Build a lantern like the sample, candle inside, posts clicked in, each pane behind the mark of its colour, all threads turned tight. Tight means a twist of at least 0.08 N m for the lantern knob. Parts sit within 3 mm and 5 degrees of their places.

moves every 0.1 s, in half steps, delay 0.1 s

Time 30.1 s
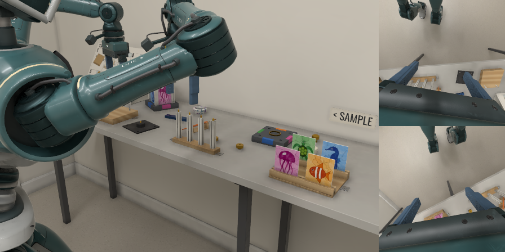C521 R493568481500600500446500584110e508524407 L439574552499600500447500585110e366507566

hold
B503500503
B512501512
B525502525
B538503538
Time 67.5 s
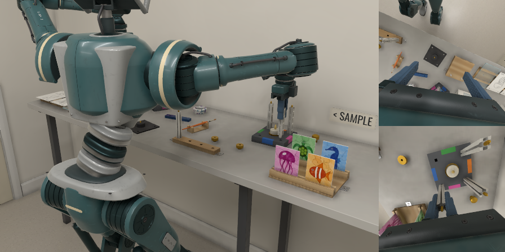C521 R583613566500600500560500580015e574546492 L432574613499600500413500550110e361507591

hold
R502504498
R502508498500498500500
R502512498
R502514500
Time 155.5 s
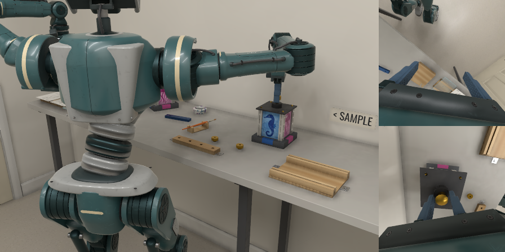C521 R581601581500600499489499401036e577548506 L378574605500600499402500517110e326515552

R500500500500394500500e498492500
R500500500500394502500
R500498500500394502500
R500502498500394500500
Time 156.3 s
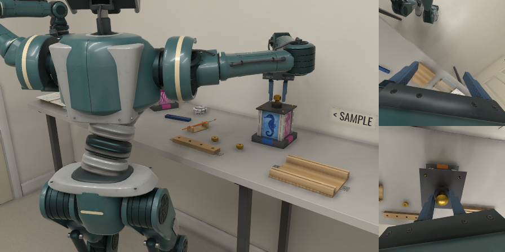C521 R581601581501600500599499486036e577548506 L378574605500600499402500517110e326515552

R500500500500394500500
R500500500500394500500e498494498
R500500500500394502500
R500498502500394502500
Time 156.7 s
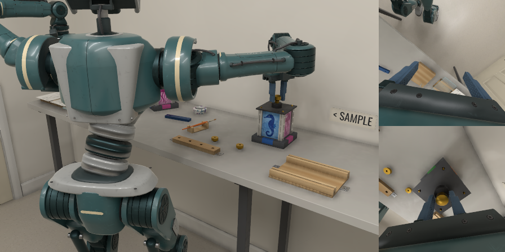C521 R581601581501600500586499550036e577548506 L378574605500600499402500517110e326515552

R500500500500396500500
R500500500500394500500
R500500500500394502500
R500500500500394502500
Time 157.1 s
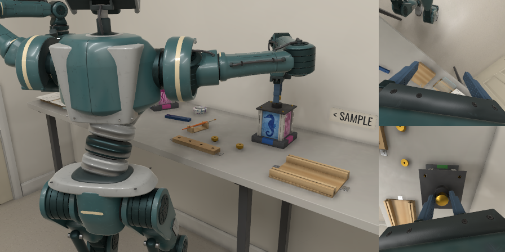C521 R581601581501600500527499596036e577548506 L378574605500600499402500517110e326515552

R500500500500394500500
R500500500500402500500
R500500500500438500500e500496502
R500500500500474500500
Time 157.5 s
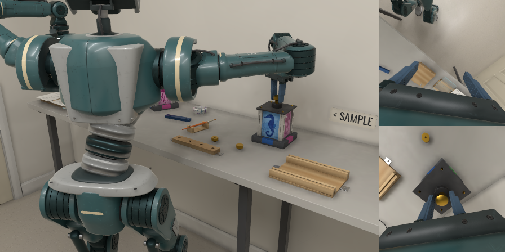C521 R581601581500600501455500589036e577549506 L378574605500600499402500517110e326515552

hold
R500502500500500500483
R500500500
hold
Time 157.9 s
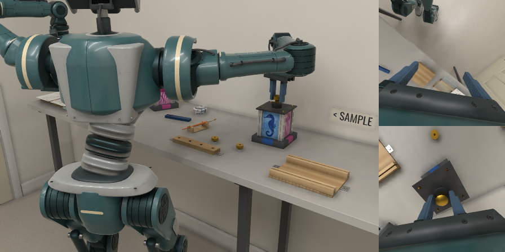C521 R581601581500600501445500583028e577548506 L378574605500600499402500517110e326515552

hold
R500500500500508500500
R500500500500544500491
R500500500500582500500
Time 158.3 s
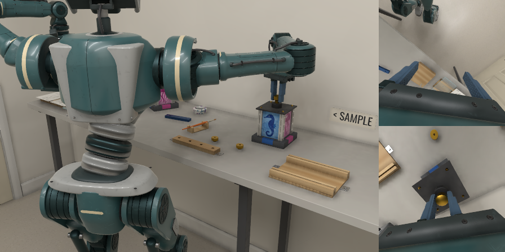C521 R581601581500600501446499584027e577548506 L378574605500600499402500517110e326515552

R500502500500600500500
R500502500500604500500
R500502500500606500500e498494500
R500502500500606500500
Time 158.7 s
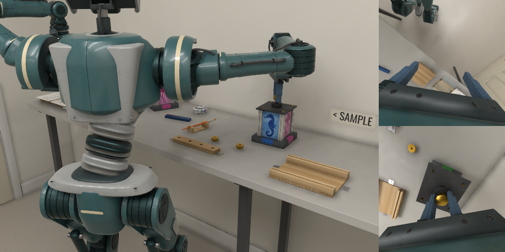C521 R581601581500600501519499598027e577548506 L378574605500600499402500517110e326515552

R500502500500606498500
R500504500500606498500
R500504500500606500500
R500504500500606500500
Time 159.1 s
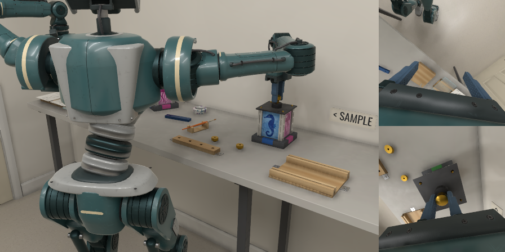C521 R581601581500600500576499565027e577548506 L378574605500600499402500517110e326515552

R500504500498606498500
R500506500498606498500e498494500
R500506498498606498500
R500506498500608498500
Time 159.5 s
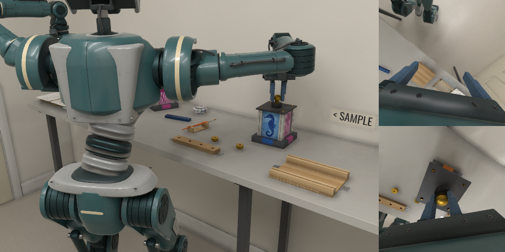C521 R581601581500600500600500494027e577548506 L378574605500600499402500517110e326515552

R500506500500606498500
R500506500498598500500
R500506500498564500500
hold
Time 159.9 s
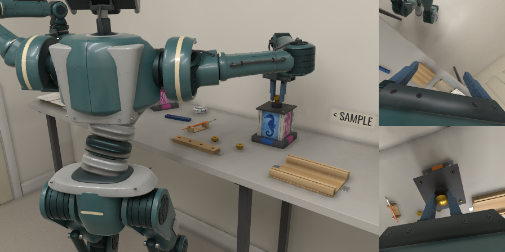C521 R581601581500600500569500427027e577548506 L378574605500600499402500517110e326515552

hold
hold
R500508498498542500500
R500508498498584500500
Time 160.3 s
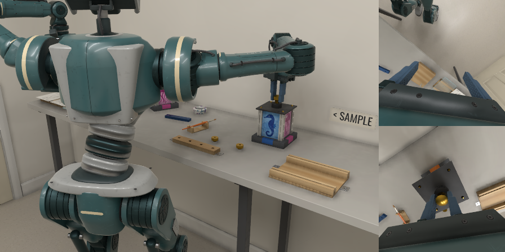C521 R581601581500600500560500420027e577548506 L378574605500600499402500517110e326515552

R500508500498604500500e500496504
R500508500498606500500e500494502
R500508500498604500500e500498502
R500508498498604500500
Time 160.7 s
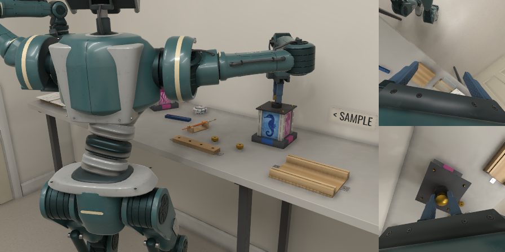C521 R581601581500600500497500400027e577548506 L378574605500600499402500517110e326515552

R500508498498606500500
R500508500498602500500
R500500500500496500500
hold
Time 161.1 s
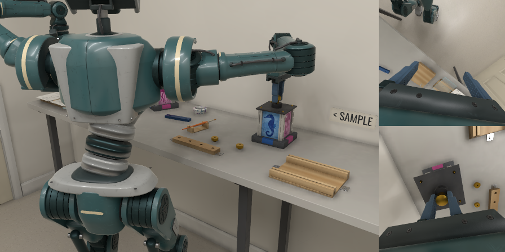C521 R581601581500600501429500430027e577548506 L378574605500600499402500517110e326515552

hold
hold
hold
R500504500500528500500
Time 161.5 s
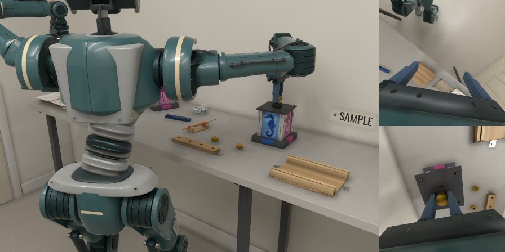C521 R581601581500600501445500417027e577549506 L378574605500600499402500517110e326515552

R500506500500552500500
R502508500500542500500
hold
hold
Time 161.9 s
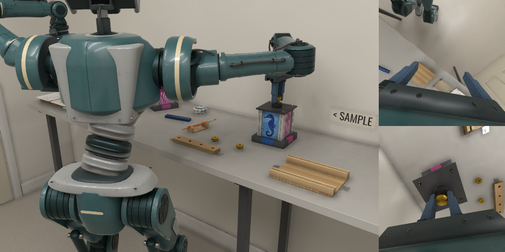C521 R581601581500600501426500432027e577549506 L378574605500600499402500517110e326515552

hold
R500504500
R500502500500504500515
R500500500
hold
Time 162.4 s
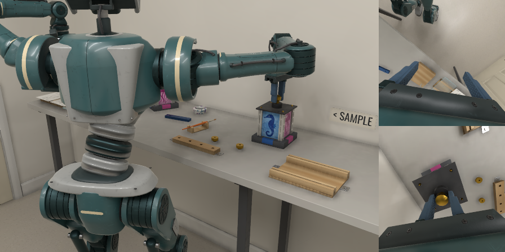C521 R581602581500600501426500433036e577549506 L378574605500600499402500517110e326515552

R500498500500500500500
R500496500500500500505
R500474502
R498448502500500500509
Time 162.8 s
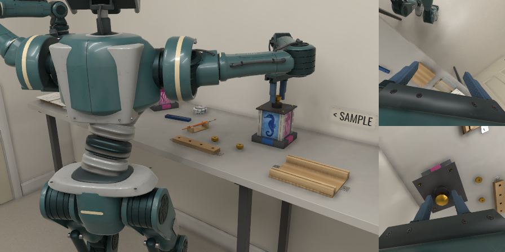C521 R581601581500600501425500433047e577549506 L378574605500600499402500517110e326515552

R490428503
R478422502500500500507e497476510
R451434505
R425452508500500500505
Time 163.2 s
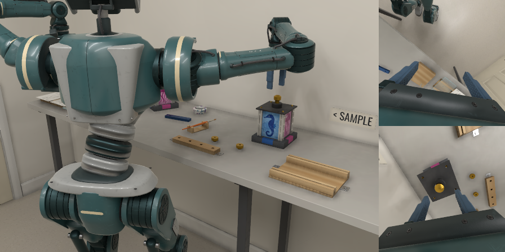C521 R578586582500600501425501433062e577546507 L378574605500600499402500517110e326515552

R408472510
R408484510
R423492508
R443498506
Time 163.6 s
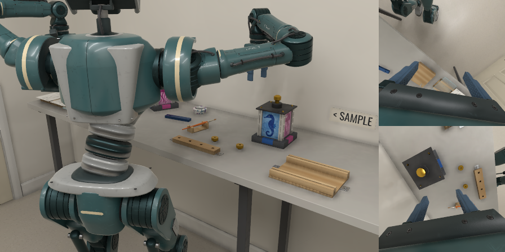C521 R560580583500600501425501433067e576542511 L378574605500600499402500517110e326515552

R468500503
R490500501500500502503
R500500500
hold
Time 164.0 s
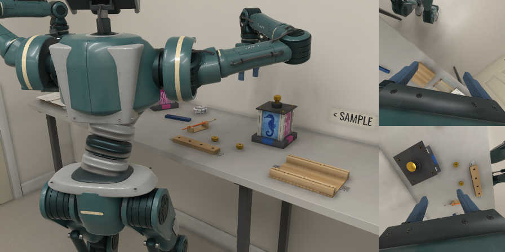C521 R554580584500600501425500433070e575541513 L378574605500600499402500517110e326515552

hold
hold
hold
hold
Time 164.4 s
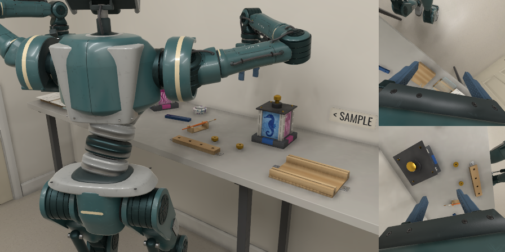C521 R554580584500600501425500433070e575541513 L378574605500600499402500517110e326515552

hold
hold
hold
hold
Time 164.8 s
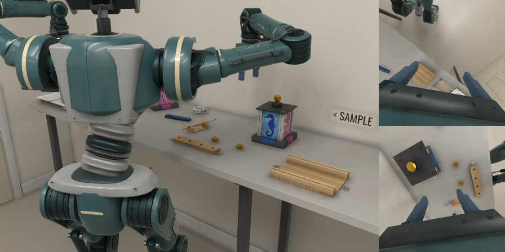C521 R554580584499600501425500433070e575541513 L378574605500600499402500517110e326515552

done
